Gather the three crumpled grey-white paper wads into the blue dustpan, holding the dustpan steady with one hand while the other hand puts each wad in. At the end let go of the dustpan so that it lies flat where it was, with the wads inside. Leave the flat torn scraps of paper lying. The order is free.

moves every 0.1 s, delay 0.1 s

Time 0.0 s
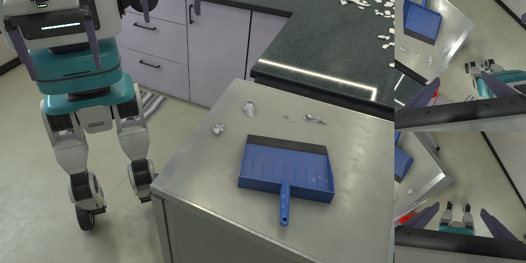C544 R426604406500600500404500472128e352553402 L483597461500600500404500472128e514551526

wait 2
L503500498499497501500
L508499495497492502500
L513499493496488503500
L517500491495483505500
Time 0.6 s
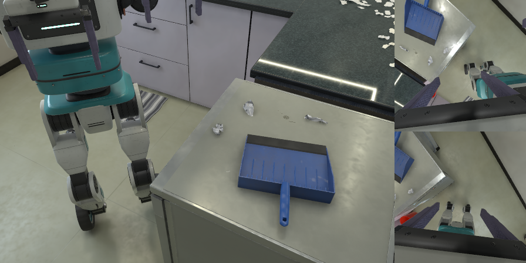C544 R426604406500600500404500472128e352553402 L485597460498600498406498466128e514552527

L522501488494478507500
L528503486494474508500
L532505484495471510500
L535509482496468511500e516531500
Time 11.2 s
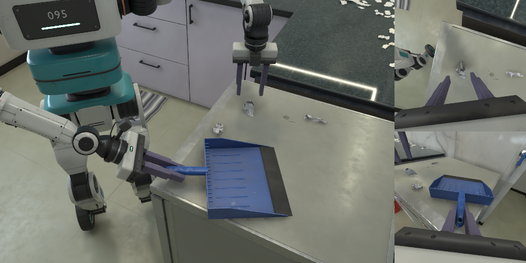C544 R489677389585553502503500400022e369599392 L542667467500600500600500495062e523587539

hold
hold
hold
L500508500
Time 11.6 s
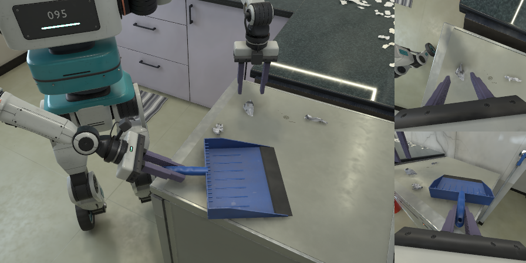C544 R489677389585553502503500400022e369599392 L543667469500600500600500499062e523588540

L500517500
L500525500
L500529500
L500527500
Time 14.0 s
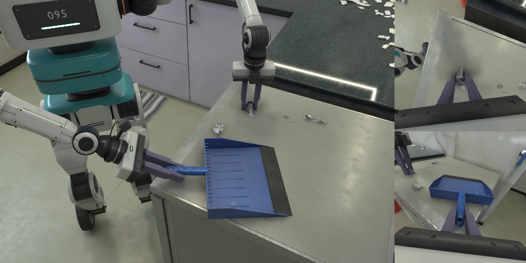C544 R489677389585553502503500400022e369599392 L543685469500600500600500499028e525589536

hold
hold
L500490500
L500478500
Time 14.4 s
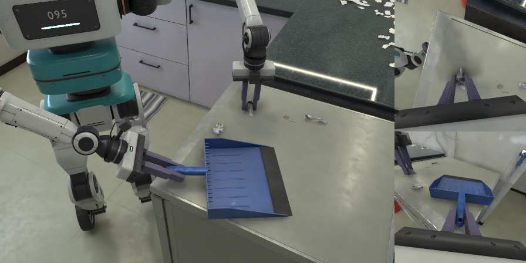C544 R489677389585553502503500400022e369599392 L543684469500600500600500499026e525589536

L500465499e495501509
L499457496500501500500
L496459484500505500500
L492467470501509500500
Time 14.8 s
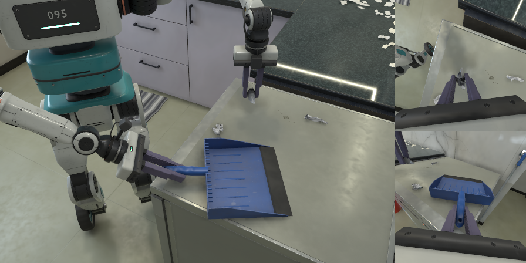C544 R489677389585553502503500400022e369599392 L543668467501600499600499497028e523588539

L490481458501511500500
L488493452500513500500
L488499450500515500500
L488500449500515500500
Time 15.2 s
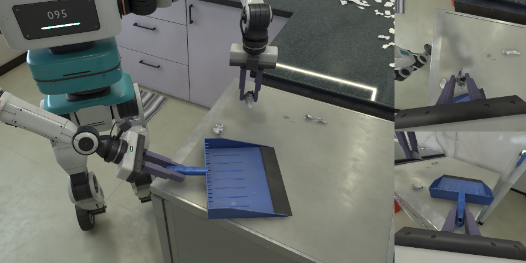C544 R489677389585553502503500400022e369599392 L538661449500600500598500479031e530593526

L487500449500514500500
L488500449499514500500
L488500449499515499500
L488500449499515499500
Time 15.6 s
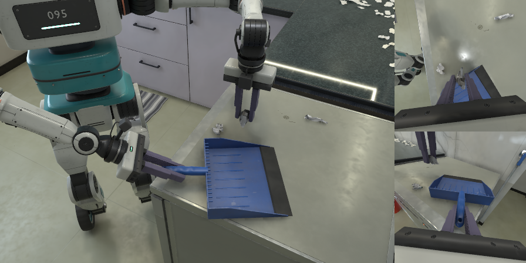C544 R489677389585553502503500400022e369599392 L533661426500600501591500458029e535601503

L488500450499514500500e495506450
L488500450499514500500
L488500450499515499500
L488500450499515499500
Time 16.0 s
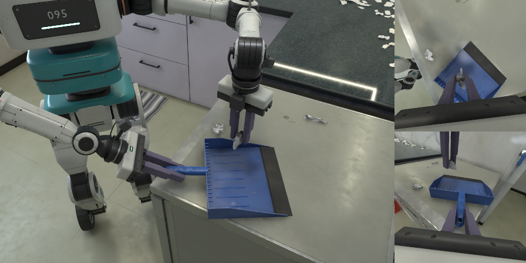C544 R489677389585553502503500400022e369599392 L527661404500600500579500439026e532605481

L488502449499514500500
L489506451499514500500
L492520461499511499500
L494535473499507499500
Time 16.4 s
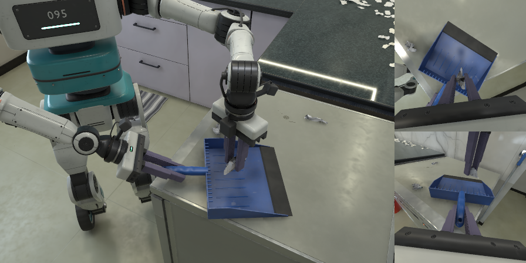C544 R489677389585553502503500400022e369599392 L521663382499600500564501423026e523605459

L498541487499504499500
L500539496
L501531500
L501521501499500500524
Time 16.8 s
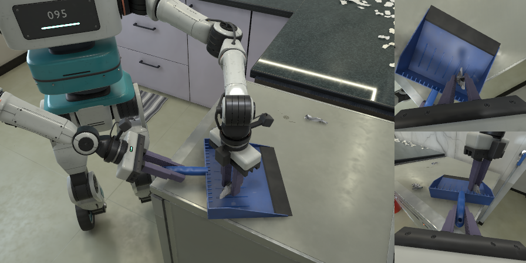C544 R489677389585553502503500400022e369599392 L520679377500600500560500420026e518611452

L501510500
hold
L500500500
hold
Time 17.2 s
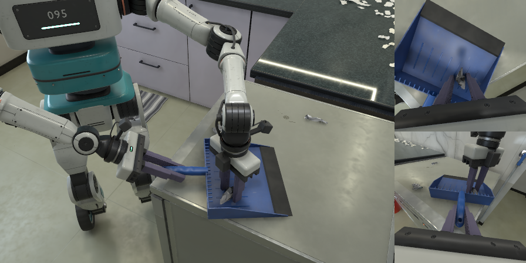C544 R489677389585553502503500400022e369599392 L520683377500600500560500420049e518613453

hold
hold
hold
L500490500
L500479500
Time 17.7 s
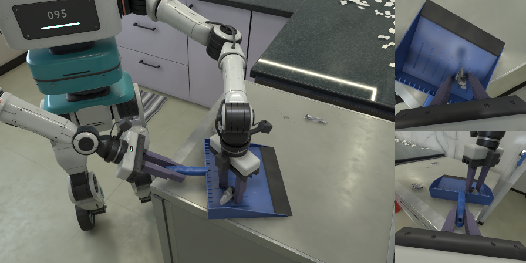C544 R489677389585553502503500400022e369599392 L520683378500600500560500420050e518613453

L500467502
L500460506500502500526
L499466518500508500500
L498478530501514500500
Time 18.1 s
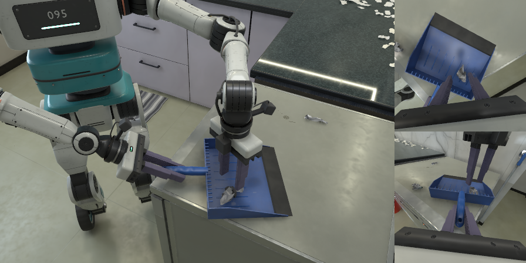C544 R489677389585553502503500400022e369599392 L520668380501600499557499418050e520608454

L498491537501516500500
L497499539501517500500
L497503540501517501500
L497504540501517501500
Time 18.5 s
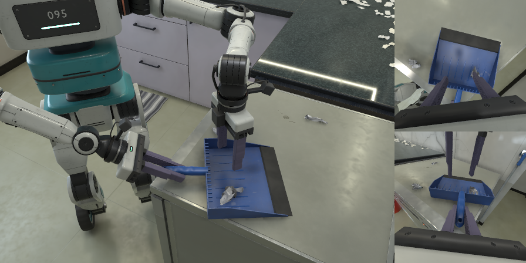C544 R489677389585553502503500400022e369599392 L519664396501600499536499407076e528607468

L497503540501518501500
L498503539501518501500
L498503539501517501500
L497503539501517501500
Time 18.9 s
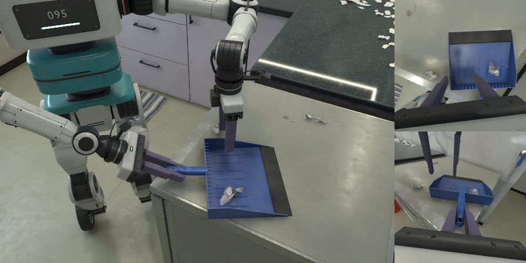C544 R489677389585553502503500400022e369599392 L519665413501600499510499400076e533606485

L497503540501517500500
L497503539501517500500
L498502537501516501500
L498502534500515501500
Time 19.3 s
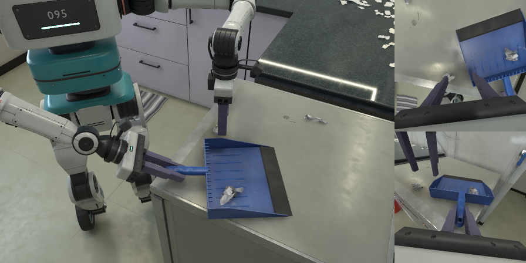C544 R489677389585553502503500400022e369599392 L518667430501600499484499401076e535602502

L498502527501512500500
L499501518501508500500
L500501508
hold
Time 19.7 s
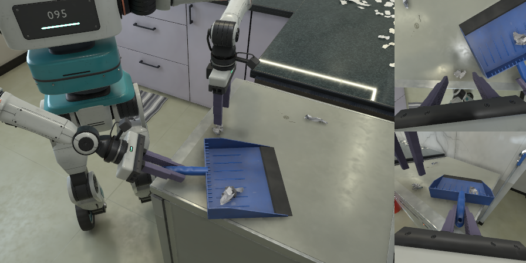C544 R489677389585553502503500400022e369599392 L517667440501600499468499405076e534598514

hold
L499500500
L499501500
L499509501
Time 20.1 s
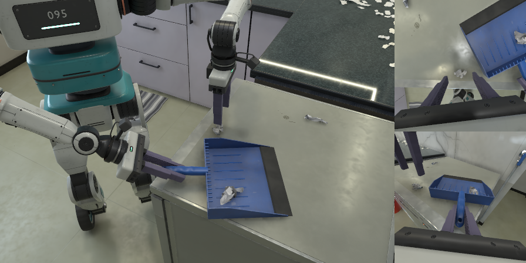C544 R489677389585553502503500400022e369599392 L517667441500600500468500405076e534598514

L499520502
L499529502
L499532501501501500500
L499528501
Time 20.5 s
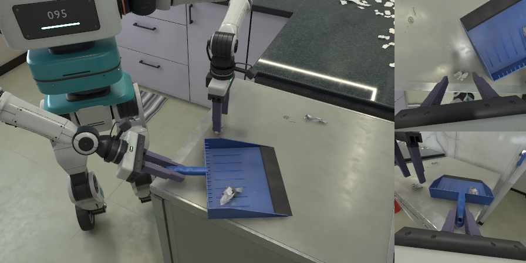C544 R489677389585553502503500400022e369599392 L517677441500600500468500405076e534599514

L500520500
L500510500
hold
hold
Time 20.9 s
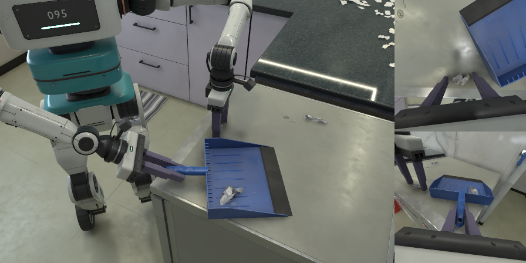C544 R489677389585553502503500400022e369599392 L516684441500600501468501405076e534601512

L500500500499500500461
hold
hold
hold
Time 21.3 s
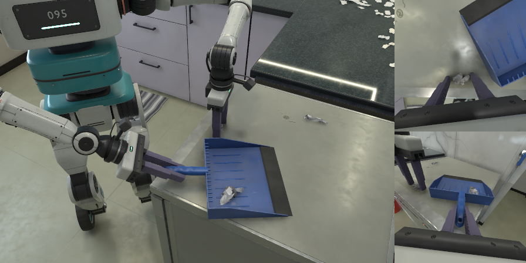C544 R489677389585553502503500400022e369599392 L516685441500600500468500405054e534600513

hold
hold
hold
hold
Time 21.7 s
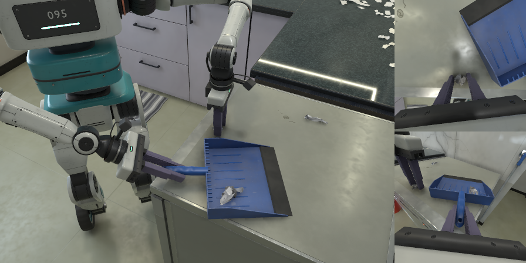C544 R489677389585553502503500400022e369599392 L516684441500600500468500405040e534600513

hold
L500490500
L500479500
L500466499
L500458496
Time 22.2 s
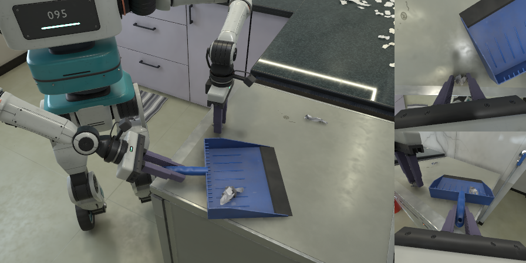C544 R489677389585553502503500400022e369599392 L516680441500600500468500405039e534600514

L502459485501499501500
L503467471501498501500
L504480459501497500500e505508457
L505492453500497500500e501509450
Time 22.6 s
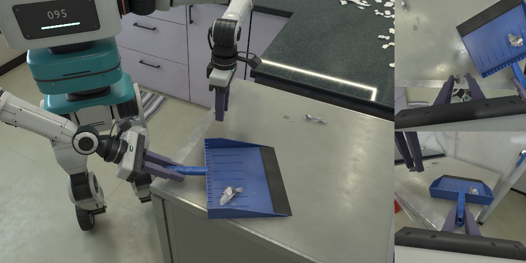C544 R489677389585553502503500400022e369599392 L517663435499600500469500405039e534600508

L506498450500497499500e498510450
L506501450500497499500e495508452
L506502449499497499500
L505507452499497500500
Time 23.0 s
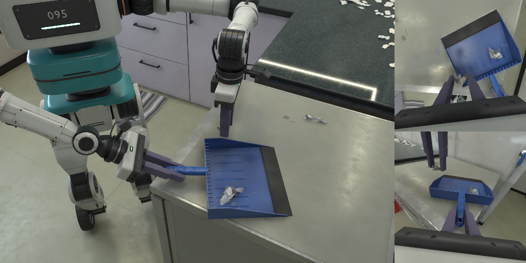C544 R489677389585553502503500400022e369600392 L519661413499600501473501404039e534604486

L504522462
L503536475499498499500
L502541488
L502538496
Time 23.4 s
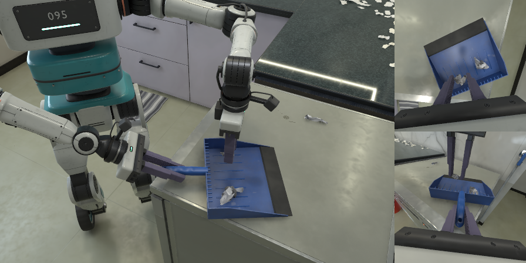C544 R489677389585553502503500400022e369599392 L521669397499600501477501403039e529608471

L501530500
L500521500499500500525
L500511500
hold
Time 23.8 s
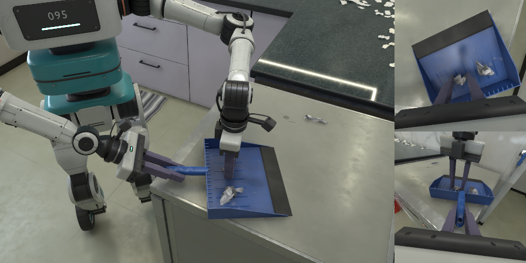C544 R489677389585553502503500400022e369599392 L521682396499600500477500403039e528613470

hold
hold
hold
hold
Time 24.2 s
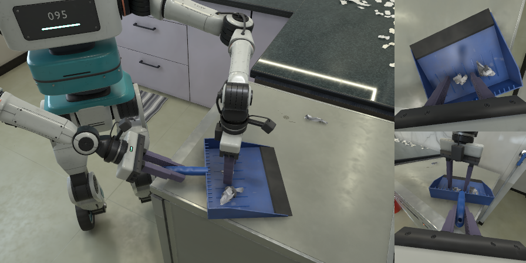C544 R489677389585553502503500400022e369599392 L521683396499600500477500403064e528613471

hold
L500490500
L500479501
L502466502
L506459504500500499475
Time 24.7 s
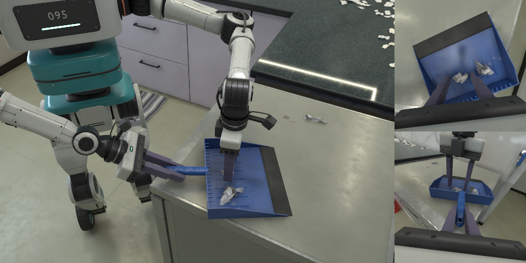C544 R489677389585553502503500400022e369599392 L521679396499600500477500403064e528611471

L519466514
L532479524500499499500
L539491529500499499500
L540499530500499498500
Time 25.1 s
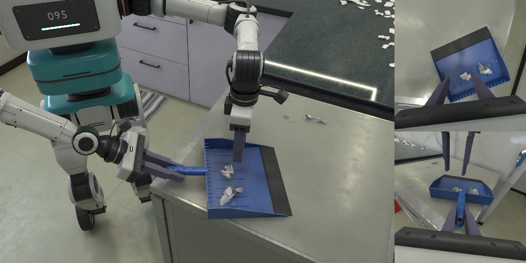C544 R489677389585553502503500400022e369599392 L529665402501600499478500402064e531606477

L541502530
L542502531500498498500
L542502531
L541502531500499498500
